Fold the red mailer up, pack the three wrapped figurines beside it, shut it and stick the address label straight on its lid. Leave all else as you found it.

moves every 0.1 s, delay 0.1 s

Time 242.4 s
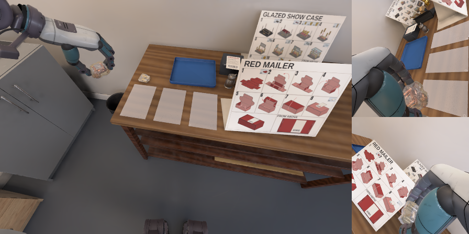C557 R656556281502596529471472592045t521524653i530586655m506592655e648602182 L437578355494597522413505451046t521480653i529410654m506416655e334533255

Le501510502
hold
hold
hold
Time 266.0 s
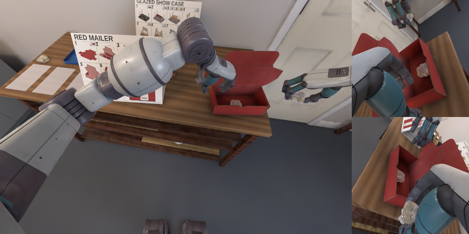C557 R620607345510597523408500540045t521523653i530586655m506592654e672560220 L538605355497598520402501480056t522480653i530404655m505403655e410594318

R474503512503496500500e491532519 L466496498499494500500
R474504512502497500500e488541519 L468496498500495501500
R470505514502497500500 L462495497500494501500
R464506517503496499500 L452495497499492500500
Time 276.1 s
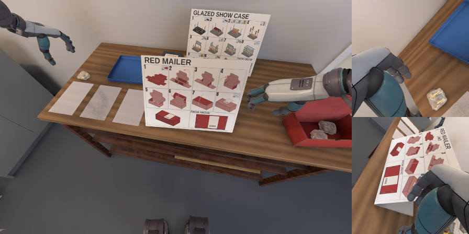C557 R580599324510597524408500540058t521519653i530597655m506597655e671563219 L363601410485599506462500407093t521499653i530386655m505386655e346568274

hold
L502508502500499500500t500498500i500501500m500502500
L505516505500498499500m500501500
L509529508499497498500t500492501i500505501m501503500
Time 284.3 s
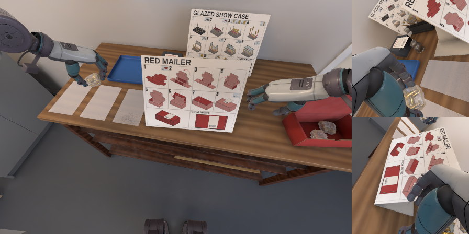C557 R580599324510597523408500540058t521519653i530597655m506597655e671563219 L424595359489598515419500442049t522483653i530417655m505409654e335559253

L526488473500509500500
L519492481500507499500
L512495488499505499500
L506498494
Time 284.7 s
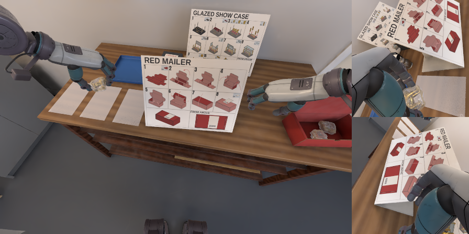C557 R580599324510597523408500540058t521519653i530597655m506597655e671563219 L434591349491598517412500452049t522483653i530417655m505409654e335558253

hold
hold
hold
B500499500
B499498500
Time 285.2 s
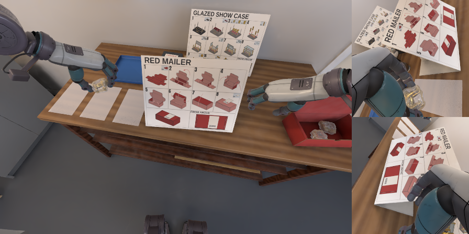C557 R580599324510597524408500540058t521519653i530597655m506597655e671563219 L435590348491598517412500453049t522483653i530417655m505409654e335558253

B498496500
B498493500
B497491500
B496489500
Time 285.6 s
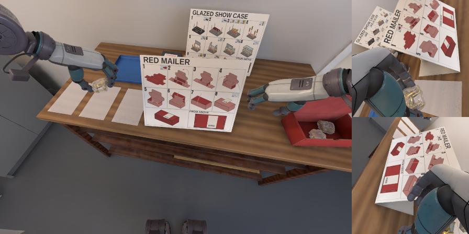C557 R580598324510597524408500540058t521519653i530597655m506597655e672562219 L435590348492598517412500453049t522483653i530417655m505409654e336558253

B495487500
B495485500
B494483500
B493481500
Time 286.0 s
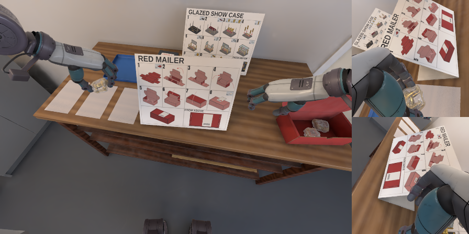C557 R580599324510597524408500540058t521519653i530597655m506597655e673563218 L435590348492598517412500453049t522483653i530417655m505409654e336558252

B492479501
B492477501
Lt500479497 B491475500
B490473500
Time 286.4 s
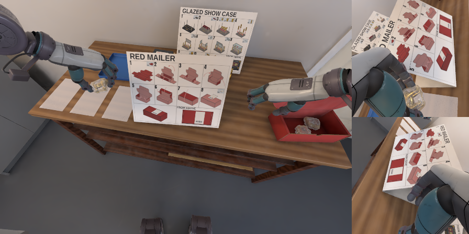C557 R580599324510597524408500540058t521519653i530597655m506597655e673563218 L435590348491598517412500453049t522483653i530417655m505409654e337558252

B490472500
B490471500
B489469500
B488467501
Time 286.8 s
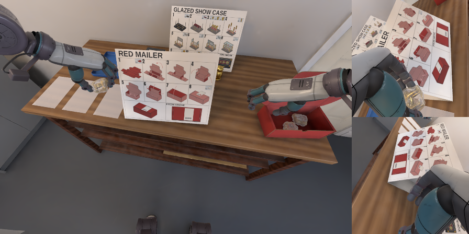C557 R580599324510597524408500540058t521519653i530597655m506597655e673563218 L435590348491598517412500453049t521483653i530417655m505409654e337558252

B488466501
B487465500
B487464500
B487463500
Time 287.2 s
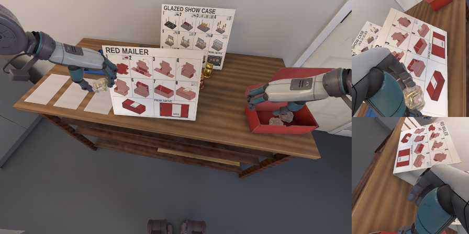C557 R580599324510597523408500540058t521519653i530597655m506597655e673563218 L435590348491598516412500453049t521483653i530417655m505409654e337558252

B486462500
B486461500
B486461501
B486461501
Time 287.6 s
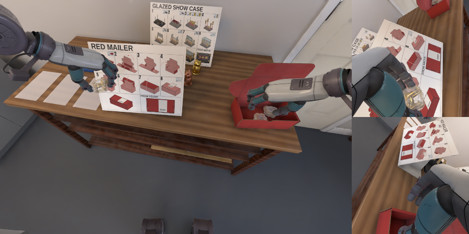C557 R580599324510597524408500540058t521519653i530597655m506597655e673563218 L435590348491598517412500453049t521483653i530417655m505409654e337558252

B486460500
B485459500
B485459501
B485460501
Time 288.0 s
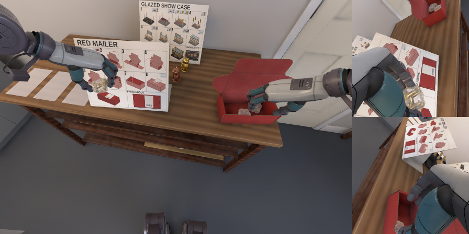C557 R580599324510597523408500540058t521519653i530597655m506597655e674562218 L435590348491598516412500453049t521483653i530417655m505409654e337558252

B486460500
B486460500
B486460500
B486461500
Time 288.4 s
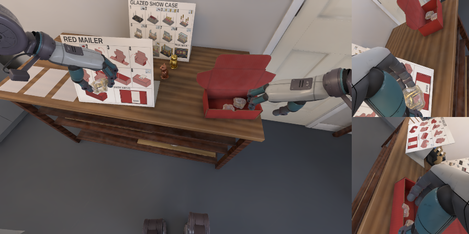C557 R580599324510597524408500540058t521519653i530597655m506597655e674563218 L435590348491598516412500453049t521483653i530417655m505409654e337558252

B486461500
Lt502479498 B486462501
B487463501
B487464500
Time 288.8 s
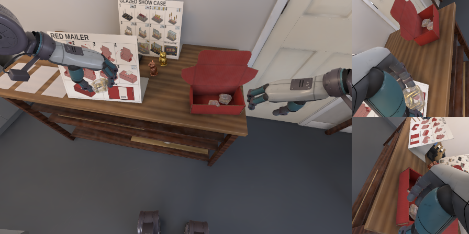C557 R580599324510597524408500540058t521519653i530597655m506597655e673563218 L435590348491598517412500453049t521483653i530418655m505409654e337558252

B487465500
B488466501
B488467501
B489469500
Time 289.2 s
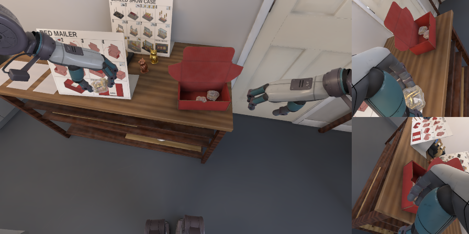C556 R580599324510597524408500540058t521519653i530597655m506597655e673563218 L435590348491598517412500453050t521483654i530418655m505409654e337558252

B489471500
B490472500
B490473500
B491475500
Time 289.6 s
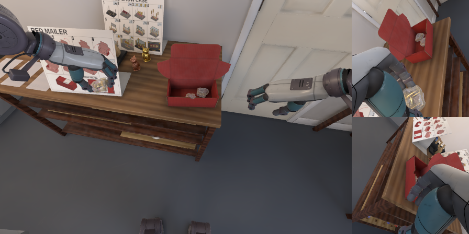C557 R580599324510597524408500540058t521519653i530597655m506597655e673563218 L435590348491598517412500453049t521483654i530418655m505409654e337558252

B492477500
B493479500
B493481501
B494483501
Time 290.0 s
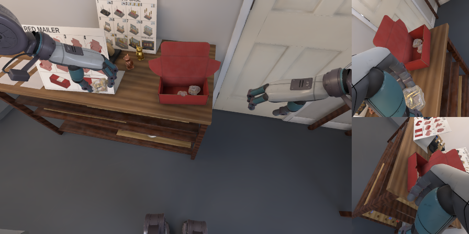C557 R580599324510597524408500540058t521519653i530597655m506597655e672563218 L435590348491598517412500453049t521483654i530418655m505409654e336558252

B494484500
B495486500
B496489500
B497492500
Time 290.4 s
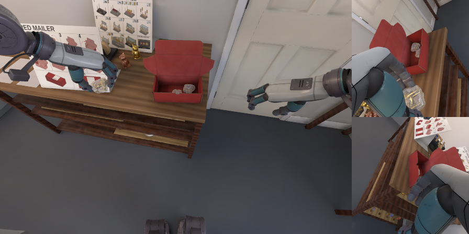C556 R580599324510597524408500540058t521519653i530597655m506597655e672563219 L435590348491598517412500453049t521483654i530418655m505409654e335558253

B498494500
B498495500
hold
hold
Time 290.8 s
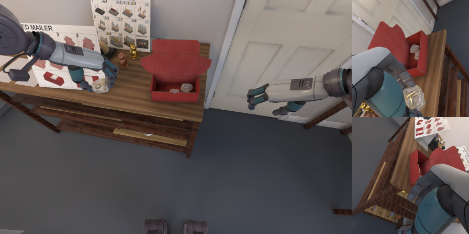C557 R580599324510597523408500540058t521519653i530597655m506597655e671563219 L435590348491598516412500453049t521483654i530418655m505409654e335558253

hold
hold
hold
hold
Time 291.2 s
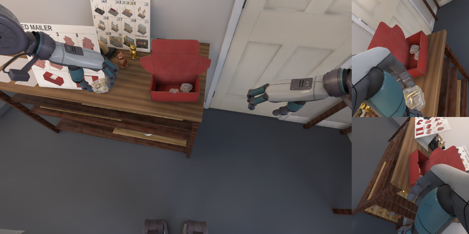C557 R580599324510597523408500540058t521519653i530597655m506597655e672563219 L435590348491598516412500453049t521483654i530418655m505409654e335558253

R500500500i500499500 L501500500
R497498505501496501500t500504500i500496500m500496500 L505502503t503479497i500515496
R494496510502492501500t500507500i500492500m500492500 L509504507501501500500
R493496515502490502500t500510500i500490500m500490500e496513517 L513505510
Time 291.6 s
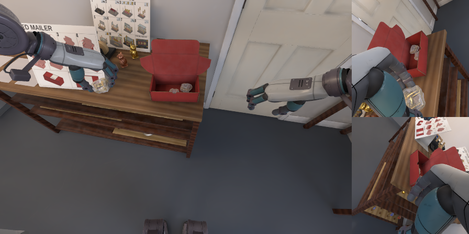C556 R579598325509596525407499536054t521521653i530595655m506595655e672561222 L436591349491598517412500453049t522483654i530418655m505409654e336561256

R491495517503488503500t500511500i500494500m500495500e489536521 L516506511501501501500
R490495517503487503500t500503500i500494500m500495500e485546525 L518506512501501501500
R489493521504484503500t500503500m500496500e481544533 L521507513502501501500
R485491526505480503500t500499500i500498500m500499500e479539541 L525509516502501501500
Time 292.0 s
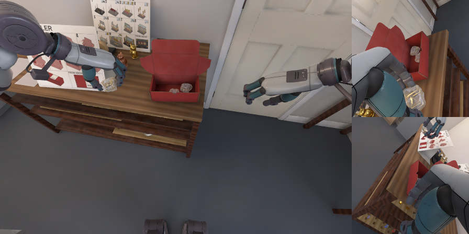C557 R575596333500595530402494518036t521530653i530585655m506586655e666578232 L443594353491598518411500455049t522483653i530417655m506409654e342569265

R482489531505478504500t500506499i500496499m500498499 L528511520503502501500
R481489534506476504500t500502500i500499500m500499500 L531513522503502501500
R480488536507474505500t500502500i500498500 L533512522503502501500
R480488536506474505500t500505499i500496499m500497500 L534512522503502501500
